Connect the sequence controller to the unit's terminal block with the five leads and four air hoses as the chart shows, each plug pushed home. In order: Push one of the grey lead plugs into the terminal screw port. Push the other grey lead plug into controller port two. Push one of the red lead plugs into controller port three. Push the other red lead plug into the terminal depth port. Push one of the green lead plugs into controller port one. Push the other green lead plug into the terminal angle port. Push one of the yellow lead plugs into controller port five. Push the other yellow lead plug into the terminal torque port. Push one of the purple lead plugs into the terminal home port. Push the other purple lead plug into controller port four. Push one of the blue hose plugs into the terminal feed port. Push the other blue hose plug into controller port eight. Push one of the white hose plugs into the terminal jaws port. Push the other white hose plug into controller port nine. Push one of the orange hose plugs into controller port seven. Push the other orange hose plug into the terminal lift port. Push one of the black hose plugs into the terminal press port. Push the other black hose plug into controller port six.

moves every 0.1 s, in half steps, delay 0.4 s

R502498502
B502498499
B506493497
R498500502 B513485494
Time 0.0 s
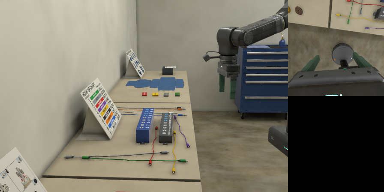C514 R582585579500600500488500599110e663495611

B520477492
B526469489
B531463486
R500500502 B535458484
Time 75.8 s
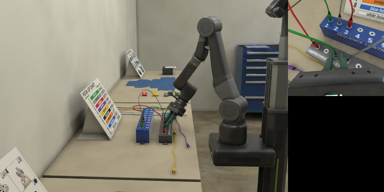C514 R527655693441576473458500591020e584522684

R505464415454528472500
R492486380441534465500
R485500365434538457500
R485504361436540451500
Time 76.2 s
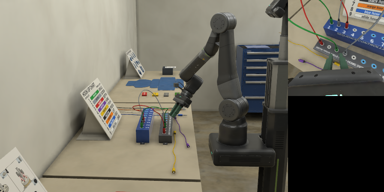C514 R536643695442576471461505592020e600517674

R487508361439540447500
R489512362443540444500
R489518364447540440500
R489524366453540436500
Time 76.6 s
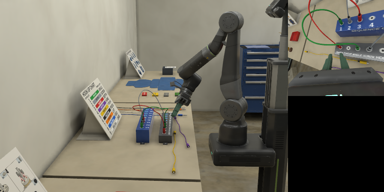C514 R535638673452575454490547588028e605516667

R491530368458542431500
R493534370464544429500
R496538372470544426500
R496542374474544424500
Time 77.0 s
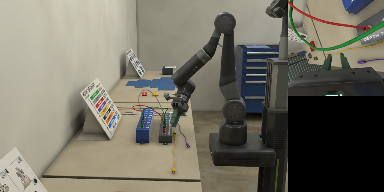C514 R532641644466570437538572558028e596517666

R496544378480542427500
R497544386485536435500
R497542412490526453500
R497536442493518468500
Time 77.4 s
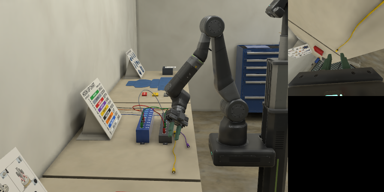C514 R531648616480566428584549522028e579521659

R500522472
R501508490498502496500
R500500500
R500498502
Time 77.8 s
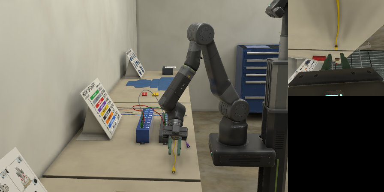C514 R530656595490565425599510496028e564529645

R500500500
R499512484
R496524470500498500500
R495528466
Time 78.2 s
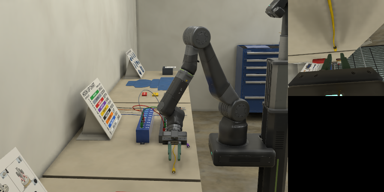C514 R530660589493564424600500490028e560532642

R496526472500498500500
R499526484
R502524494
R502514498
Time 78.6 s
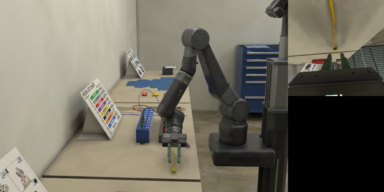C514 R530662587493564424600500491028e558534640

hold
R500500502500500500472
hold
hold
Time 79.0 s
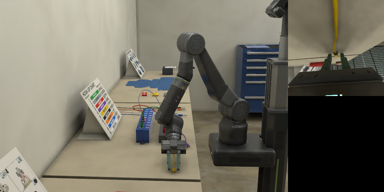C514 R529668581494564424600500492028e552538635

hold
R504500500
hold
hold
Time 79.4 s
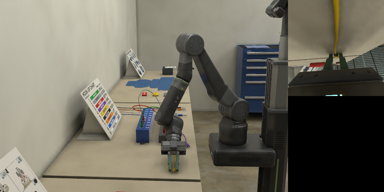C514 R528669581494564424600500492013e552539635

hold
R502474500
R504446498500498502500
R503420488503490510500
R500402476504480522500
R495388466505468536500
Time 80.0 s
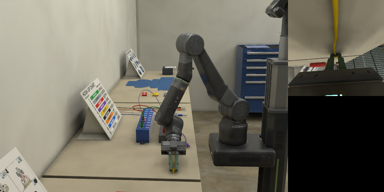C514 R529669581494564424600500492012e552539635

R489382465506458548500
R479380468507454558500
R470380472509452561500
R462382479509450565500
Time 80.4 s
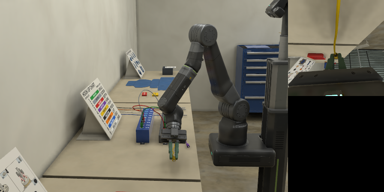C514 R528651578495565424599511503012e567529639

R455384486511448565500
R447386494513448565500
R440388503517450565500
R433392512519452563500
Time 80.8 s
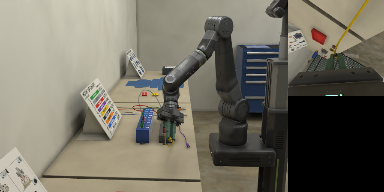C514 R524628572493567426584544532012e586521645

R427396518521454560500
R422404524525456556500
R418410531526460550500
R415418541528466544500
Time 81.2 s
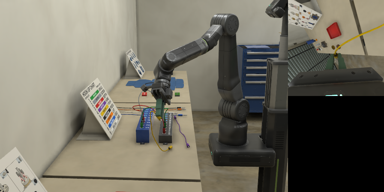C514 R511601570487571430530570565012e593518650

R410424552529470538500
R409436562533478529500
R408446572532486521500
R411462584531500510500
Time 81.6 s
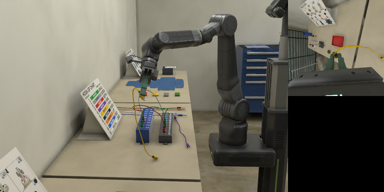C514 R494581576479576438480558579012e591519649

R416480597528516498500
R428502606523536484500
R441520615518552476500
R459538618514566471500
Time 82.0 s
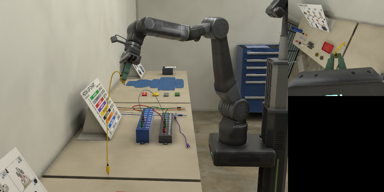C514 R475568589472584454459533585012e581522646

R477550616509576467500
R491556611507584467500
R503560606507586467500
R510564603508586469500
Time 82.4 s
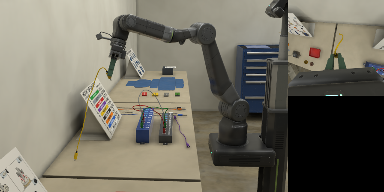C514 R460570612474593476489522597012e567528645

R516564601510586471500
R522566597512586473500
R526566594514586475500
R530568596518586476500
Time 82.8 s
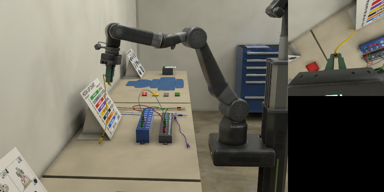C514 R458582635488599493551512585012e558532647

R532568596520584476500
R534570596524584476500
R536570595528584478500
R538572595532582479500
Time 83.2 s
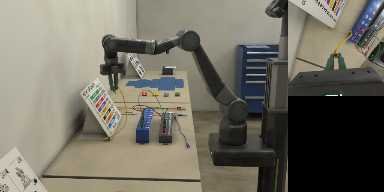C514 R462597656507600503592492537012e551535652

R540570597535580481500
R542572597537576481500
R544572595539572481500
R546574593541568483500
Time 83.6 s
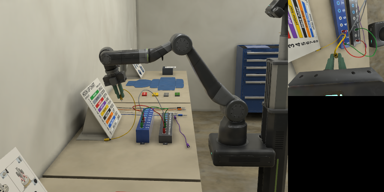C514 R469612677529595511593475474012e544540658

R547572588543564484500
R551568578539552487500
R553560564533540491500
R554542542522524496500
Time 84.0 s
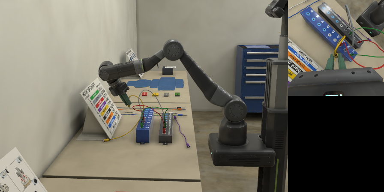C514 R477628697549586514560478423012e535548667

R550526524510510497500
R545516512
R539512511
R525504506
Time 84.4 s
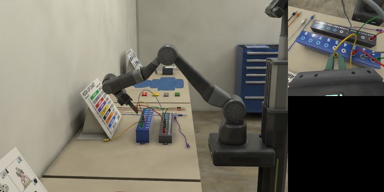C514 R488642713561577515527498404012e530555675

hold
hold
hold
hold
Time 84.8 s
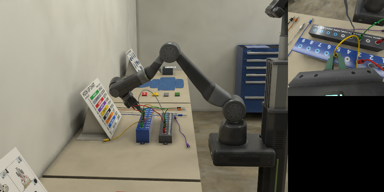C514 R497645716562577516525500403012e533552677

hold
hold
hold
hold
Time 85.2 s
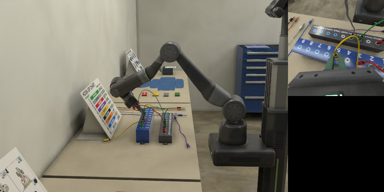C514 R497645716562577516525500403012e533552677

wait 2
R502502498
R502506496
R502512496
R502514498
R502520498
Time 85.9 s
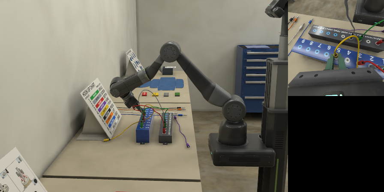C514 R497645716562577516525500403012e533552677

R502524500
R502522500
R502512500
R502506498498500504500
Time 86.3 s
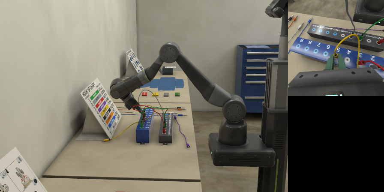C514 R497648716563576516525500403012e532553677

R502498498
R502496498
hold
hold
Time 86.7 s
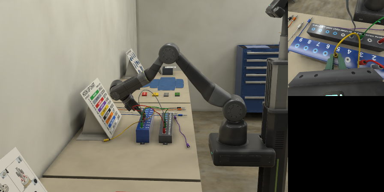C514 R497649716563576516525500403012e531554678

hold
E508499
E532496
E566492
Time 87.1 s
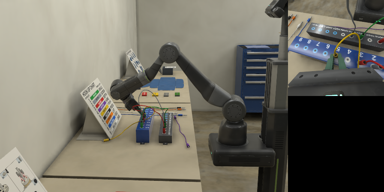C514 R497649716562577516525500403012e532553677

E597487
E614485
E612485
E590488
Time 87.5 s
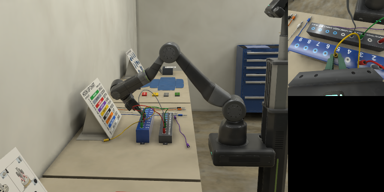C514 R497649716562577516525500403012e532553677

E556493
hold
R501496498
hold
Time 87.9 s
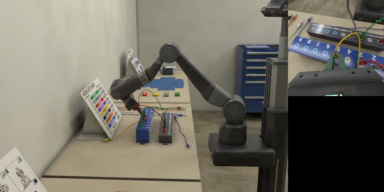C514 R497649716562577516525500403012e532553677

hold
hold
hold
R501496498500500500514
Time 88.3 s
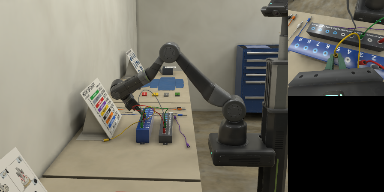C514 R497649716562577516525500403012e532553677

R501496498500500500507
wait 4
R498496499
R484484495
R468470491
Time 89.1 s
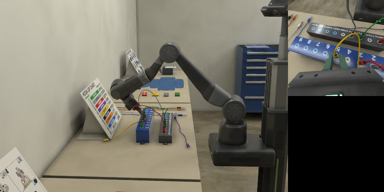C514 R497649715561577516525500403019e532552677

R458452487
R455440485501498503500
R448436473495494518500
R435444457489486536504
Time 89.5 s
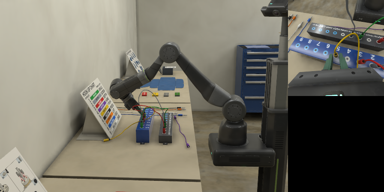C514 R496647715562577516525500403019e532553677

R418466436481478550500
R409500421479474558500
R418540417478478555500
R437574420478482545500
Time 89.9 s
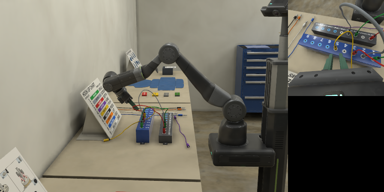C514 R485636711557580516527500404019e532552675

R454594429480486537500
R467596440484490532500
R482578455487492523500
R493556471493496514500
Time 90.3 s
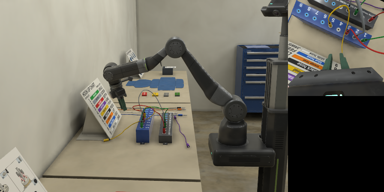C514 R467635696521597510543500410023e539545668

R499530487497498508500
hold
hold
hold
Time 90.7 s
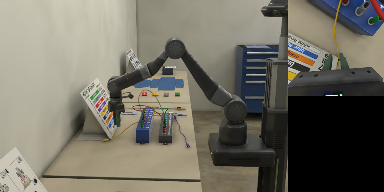C514 R459654683499600499551500414023e537546665

R503520499501496498495
R506538499503492495500
R506546499503490492500
R503540499503492495500
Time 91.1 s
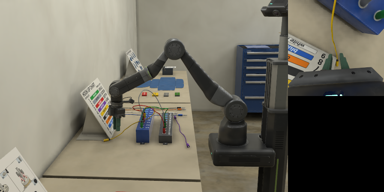C514 R459658682495600498551500414023e536547665

R502536501
R503528499
R503516499
hold
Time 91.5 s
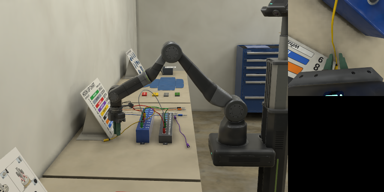C514 R460665681499600499556500417018e533550665

R502498501
R502498501500500500481
hold
hold
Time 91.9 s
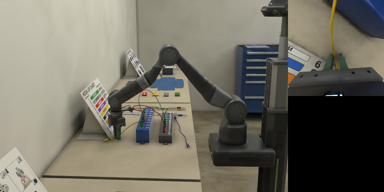C514 R460671681500600500557500418018e530554664

hold
hold
hold
R505490474500490500500
R505484448500480500500
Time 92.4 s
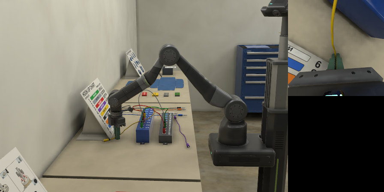C514 R460671682500600500557500418003e530554664

R500484431500472500500
R492492425500466500500
R486498424500462500500
R483502424500462500500
R484504434498464499500
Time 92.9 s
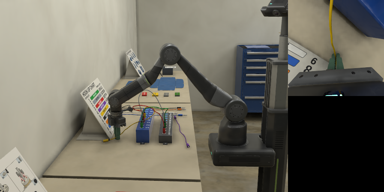C514 R460670678500600500561500421003e531552661

R486506448497468501500
R493506471499480502500
R498500492500494500525
R502498501500500500500
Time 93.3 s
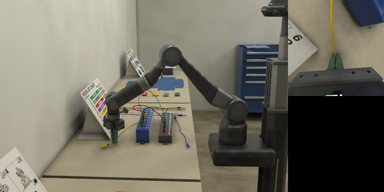C514 R457669660500600500581500441003e531554653

hold
hold
hold
hold
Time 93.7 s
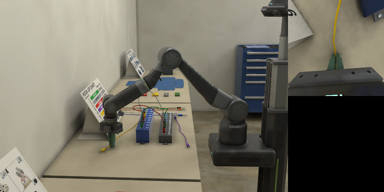C514 R455670653500600500589500454003e530556649

hold
hold
R502478501
R500460500499500502500
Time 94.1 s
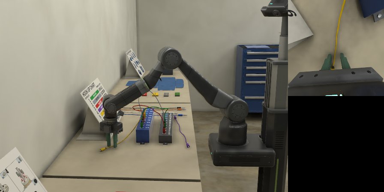C514 R455670653500600500589500454028e530556649

R499456497491500506500
R496468495482502512500
R489480491463506524500
R485490486446510534500
